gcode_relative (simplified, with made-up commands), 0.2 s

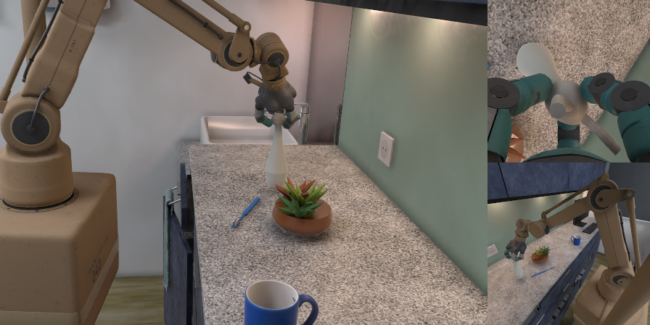R 585 277 1083, 17 47 -87, 94 19 28, 31, tips 0 -27 119, 19 11 119, -25 14 120. Camera 469 -1083 1420, 2 95 -33, 100 -1 5

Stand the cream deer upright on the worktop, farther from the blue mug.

G91 G1 X-0.1 Y-0.5 Z0.5 A0.0 B0.0 C0.0 S15.9
M100 (thumb) 0.0 2.6 -1.7
M100 (index) -2.9 -1.9 -3.0
M100 (middle) 4.1 -1.1 -3.6
